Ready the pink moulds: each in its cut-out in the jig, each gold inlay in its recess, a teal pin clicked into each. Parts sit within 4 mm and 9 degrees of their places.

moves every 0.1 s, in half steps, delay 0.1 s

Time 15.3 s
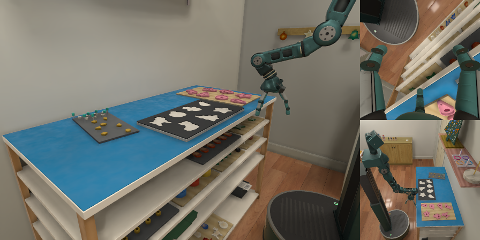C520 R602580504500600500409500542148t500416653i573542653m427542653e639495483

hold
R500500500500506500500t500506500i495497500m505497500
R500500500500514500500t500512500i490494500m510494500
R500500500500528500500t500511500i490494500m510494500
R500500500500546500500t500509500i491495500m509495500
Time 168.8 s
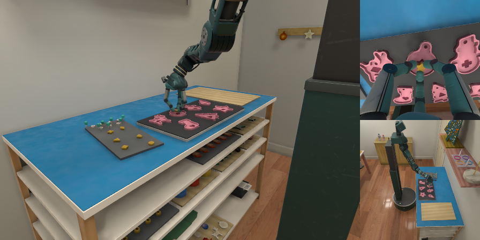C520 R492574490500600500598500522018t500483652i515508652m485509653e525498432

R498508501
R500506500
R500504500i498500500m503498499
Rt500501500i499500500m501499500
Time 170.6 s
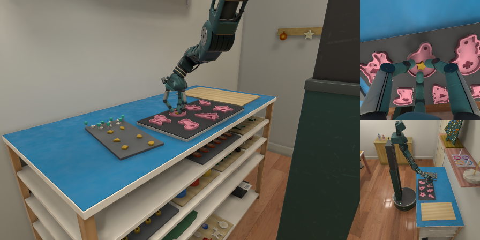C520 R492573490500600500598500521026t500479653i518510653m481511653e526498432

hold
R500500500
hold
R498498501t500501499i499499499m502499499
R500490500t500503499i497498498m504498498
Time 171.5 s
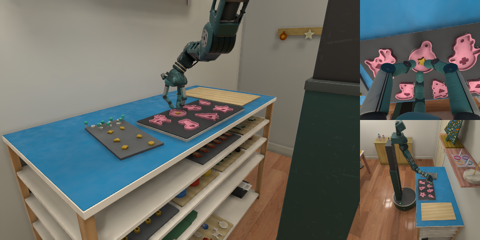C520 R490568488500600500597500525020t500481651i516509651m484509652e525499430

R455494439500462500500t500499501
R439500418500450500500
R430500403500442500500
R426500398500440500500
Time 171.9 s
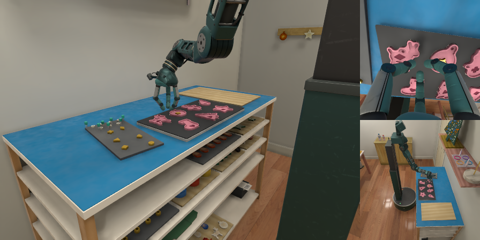C520 R478567471500600500582500557022t500481652i517510653m483510653e521503422

R425500396500438500500
R425500396497438500500
R426500398497438500500
R426500398498438501500
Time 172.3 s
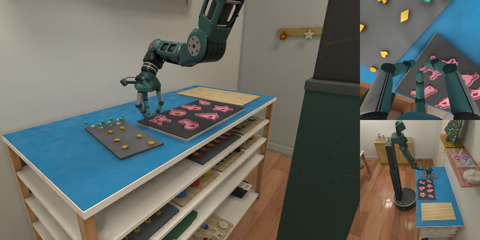C520 R462567449501600500548500588022t500480652i517510653m483510653e513504414

R426500398498440501500
R430502403498442501500
R436508411498446501500
R450522432500460500500
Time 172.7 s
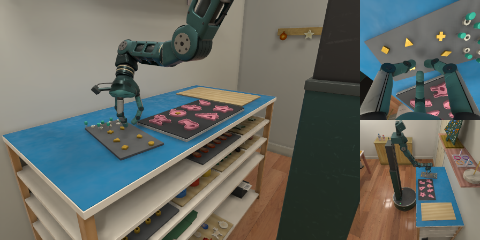C520 R447568428500600500506500600022t500480652i517510653m483510653e502501409

R466532453500472500500
R482530476498484501500
R494522492
R500512500
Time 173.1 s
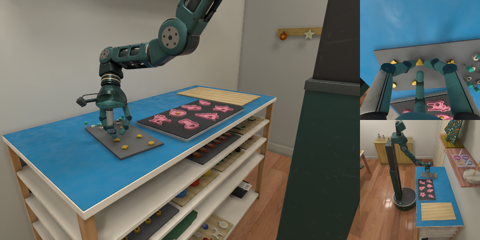C520 R442574421500600500492500600022t500480652i517510653m483510653e496498408

hold
hold
hold
hold
R501506502
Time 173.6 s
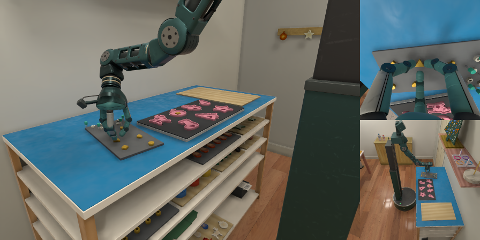C520 R442574421500600500492500600022t500480652i517510653m483510653e496498408

R501514502
R501518502500502500500
R500516500
R500510500
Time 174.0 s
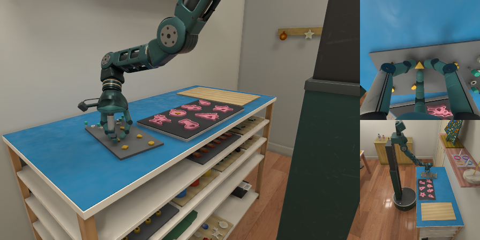C520 R442578421500600500493500600022t500480652i517510653m483510653e495498409

hold
hold
Rt500503500i497498500m503498500
Rt500505500i495497500m505497500
Rt500505500
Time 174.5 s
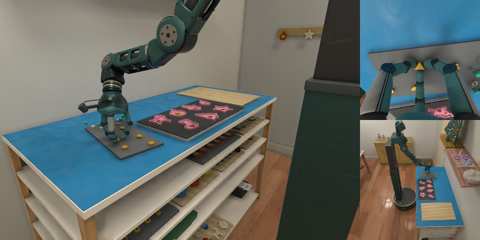C520 R442578421500600500493500600020t500482652i516509653m484509653e495497409

Rt500505500i495497500m506497500
Rt500505500i495497499m506497499
Rt500501500i499499499m504498499
Rt500502498i496498497m504497497
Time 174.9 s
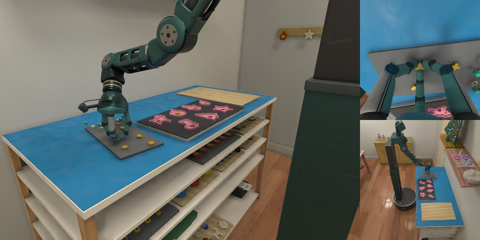C520 R442578422500600500493500600011t500486653i512507653m487507654e495497409

Rt500502498
Ri496498498
Ri497498499
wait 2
R502488499503500510500
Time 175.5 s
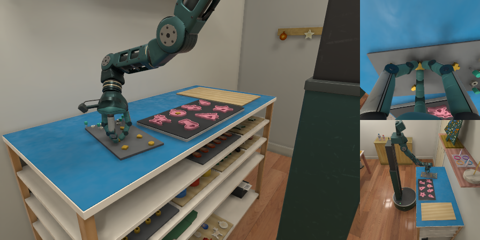C520 R442578421500600500493500600011t500486652i511507653m488507652e495497409

R502472499509498521500
R506452505511498527500
R513438513512496526500
R524442534516488523500
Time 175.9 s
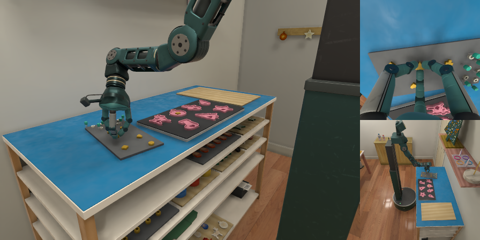C520 R442570422485599506492493599011t500486652i512507653m488507652e508506403

R535454559522480521500
R551468582529474518500
R565480594537468515500
R579486598543466507500
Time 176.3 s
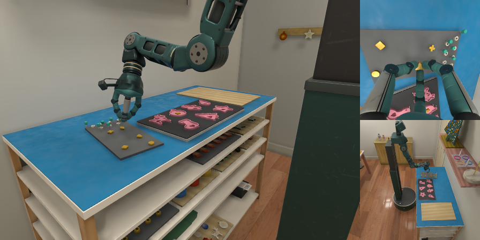C520 R451561437468593520479473594011t500486652i512507653m488507652e519509401

R588490594544468499500
R593492587541470488500
R596496582540470479500
R600500577532470470500
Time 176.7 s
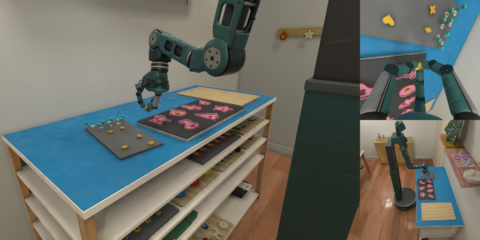C520 R470558457463585538457448574011t500486652i511507653m488507652e527511398

R605502570525472463500
R612504563517472459500
R614508553507470457500
R615512545496468455500
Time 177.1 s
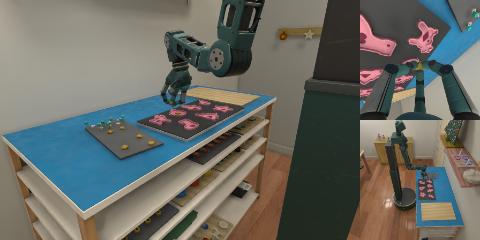C520 R494559471475586544429453553011t500486652i511507653m488507652e529511400

R616514539489468456500
R610516531481468462500m503498499
R600520521473470468500
R577532514470476478500
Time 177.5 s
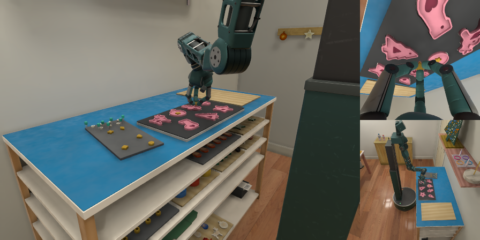C520 R518562478492595529409481536011t500486652i511507653m488507653e530510407

R551544511468482484500
R526544508467490490500
R509534505471498495500
R501518502483500498500
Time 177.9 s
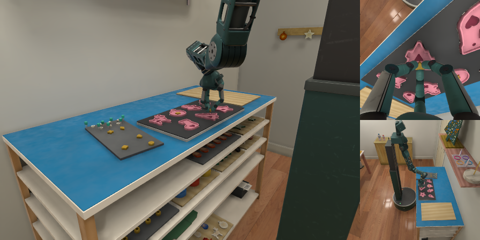C520 R528571479499600505404498528011t500486652i511507653m488507653e529506419

hold
R499500498499500498500
hold
R500500500
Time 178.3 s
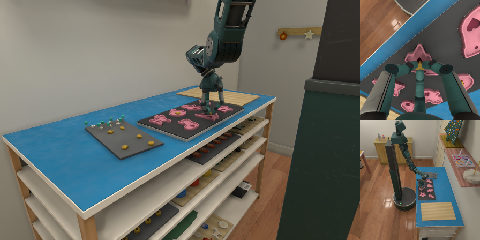C520 R528573479500600499404500528011t500486652i511507653m488507653e528505421

hold
hold
R502506499
R503510498
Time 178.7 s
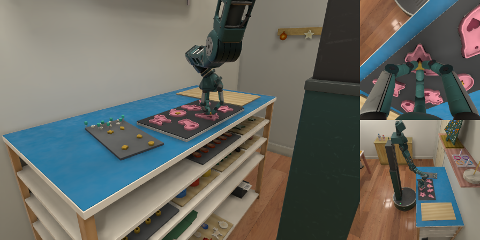C520 R528573479500600500404500528011t500486652i511507653m488507653e528505421

R502512499500502500500
R500510500
R500506500
R500504500t500502499m502498499
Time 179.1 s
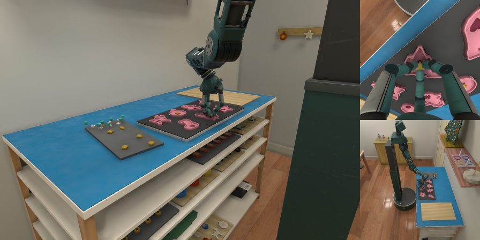C520 R529575478500600499404500529011t500486652i511507653m488507653e528504421

Rt500501500i499499500m501499500
Rt500499500i501500500m499500500
Rt500498500i501501500m499501500
Rt500498500i502501500m498501500
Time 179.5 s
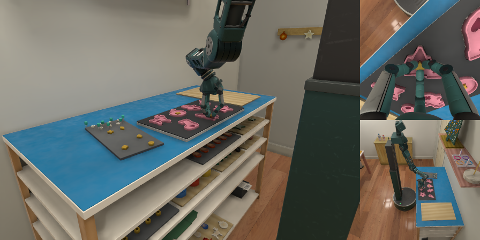C520 R529575478500600499404500529013t500485653i512507653m487508653e528504421

Rt500497500i502501500m497501500
Rt500498500i503502500
Rt500499500
hold
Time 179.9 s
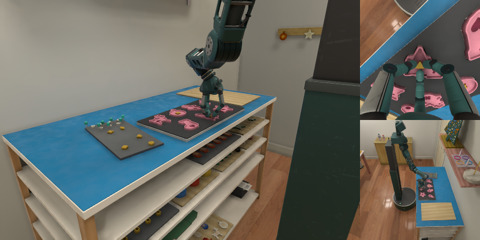C520 R529575478500600499404500529018t500483652i514508653m485509653e528504421

hold
Rt500498500i502501500m498501500
R500496500t500496500i503502500m497502500
R500492500
R500488500
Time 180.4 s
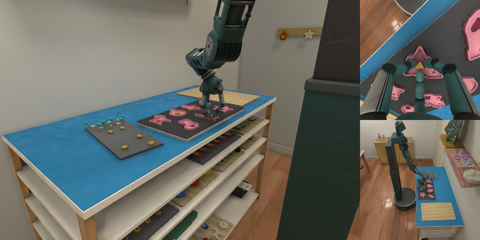C520 R529575479500600500404500529024t500480652i517510653m483510653e528505421

R500486500
R500490500
hold
hold
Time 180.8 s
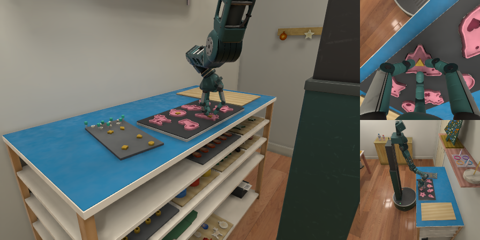C520 R529573479500600500404500529026t500479653i519511653m481511653e528505421

hold
R500490500t500502500i497498499m503498499
R499480498t500503499i496498498m504498498
R493474491500494500500t500501500i498499499m502499499
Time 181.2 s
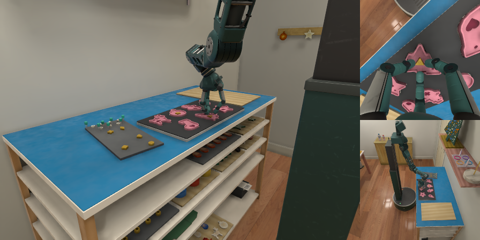C520 R529571478500600499404500529022t500480652i517510652m483510652e529505420

R480474480500486500500t500502499i497498499m503498499
R458482462500474500500t500501501i500500501m500500501
R438494442500464500500t500502500i499499500m501499500
R418500424500452500500i499499500m501499500
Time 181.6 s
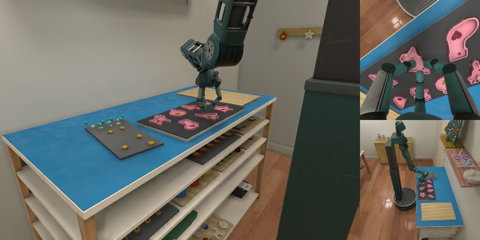C520 R520567471500600500401500511019t500482653i515509652m485509652e527508411

R408500414500444500500t500499500i501500500m499500500
R405500409498442501500t500499500
R403500408498442501500
R403500408500442503500
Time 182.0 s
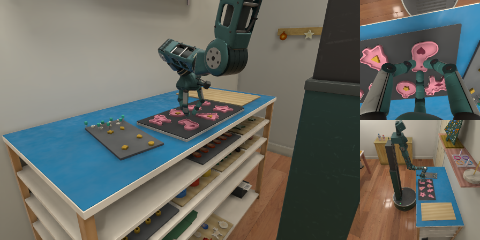C520 R500567452501600500405501469020t500481652i516509652m484509652e527512397

R402500409500440503500
R403500411498440501500
R403502411498442501500
R400502410498442501500
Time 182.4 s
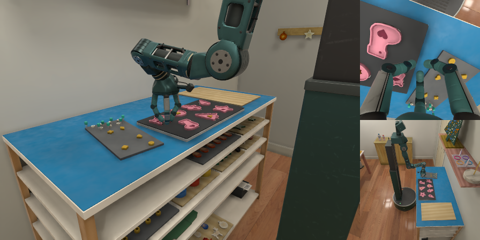C520 R479567432501600501428501431021t500481652i516509652m484509652e525512391

R402500409498442501500
R406500414497444502500
R412504419497448502500
R428514437498458501500
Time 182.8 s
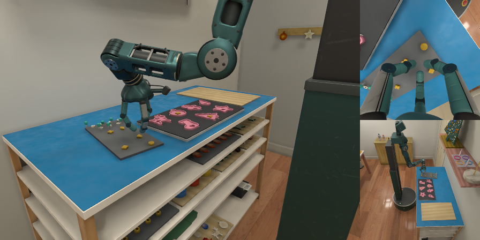C520 R459567413501600500462501408021t500481652i516509652m484509652e517511388

R450524455498470501500
R472526476498484501500
R488522491
R499512498
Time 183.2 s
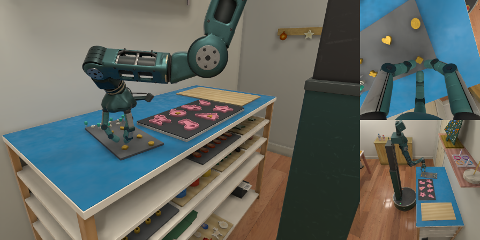C520 R452572407501600500476500403021t500481652i516509652m484509652e513509386

hold
hold
hold
hold
R503508500
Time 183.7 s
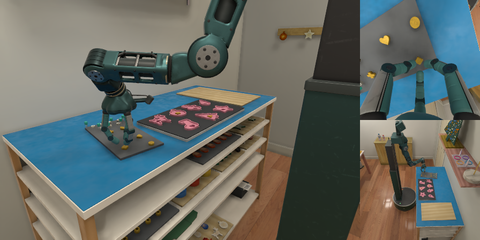C520 R452573407500600500476500403021t500481652i516509652m484509652e513509386

R504516499500502500500
R503518500
R500516500
R500510500
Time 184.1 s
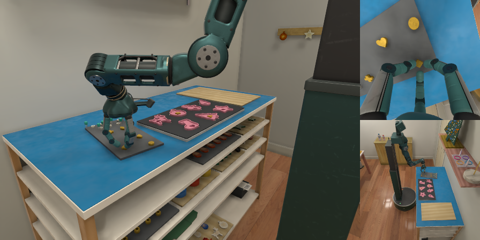C520 R452576407500600500475500403021t500481652i516509652m484509652e513509386

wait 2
Rt500503500i498499500m502499500
Rt500505500i496498500m504498500
hold
Rt500505500i496498500m504498500
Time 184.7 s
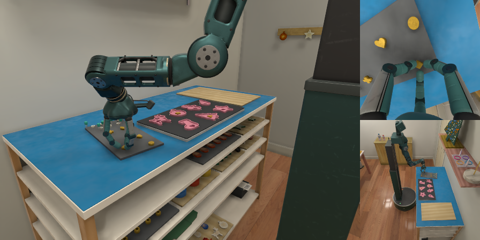C520 R452576407500600500475500403015t500485652i514508652m486508652e513509386

Rt500505500i496498500m504498500
Rt500505500i496498500m504498500
Rt500505500i496498500m504497500
Rt500505500i495497500m505497500
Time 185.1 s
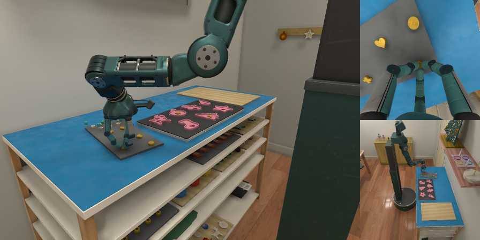C520 R452576407500600500475500403006t500490652i511506653m489506653e513509386

Rt500501500i498499499m502499499
Rt500503497i494497496m506497496
Rt500506496i490495494m509495494
hold
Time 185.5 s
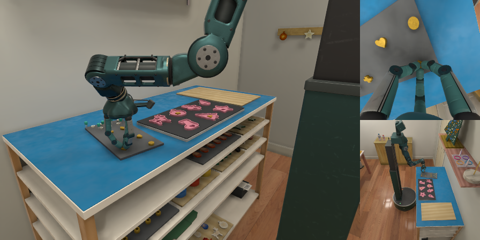C520 R452576407500600500475500403005t500491652i510506653m490506653e513509386

hold
hold
R500494500
R501482502
R505466506
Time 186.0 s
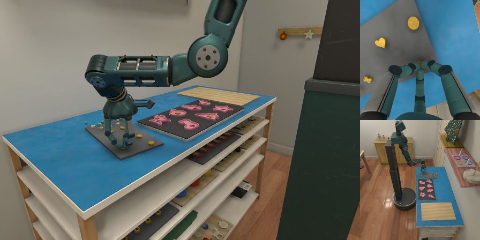C520 R452574407500600500475500403005t500491652i510506653m490506653e513509386

R513456513500502500500
R529464531500506500500
R546478550500510500500
R567490570500516500500
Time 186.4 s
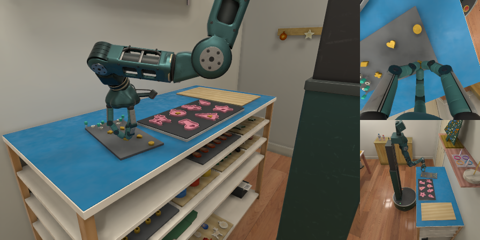C520 R457568412500600500472500404005t500491652i510506653m490506653e519511388

R579496583500518500500
R585500591500518500500
R587500592502518499500
R585500591502520499500
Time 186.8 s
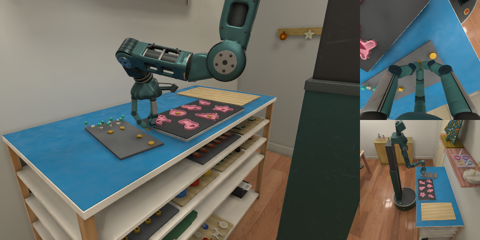C520 R474567430500600499460499409005t500491652i510506653m490506653e529513389

R585500591502520499500
R587502592502518499500
R585502591502518499500
R587500592502518499500
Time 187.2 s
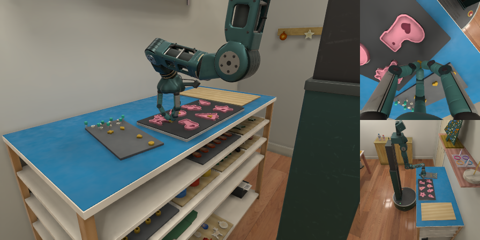C520 R495567451500600499445499416005t500491652i510506653m490506653e532513391

R585500594502518499500
R585500594502520499500
R585500594503520498500
R587500592503518498500
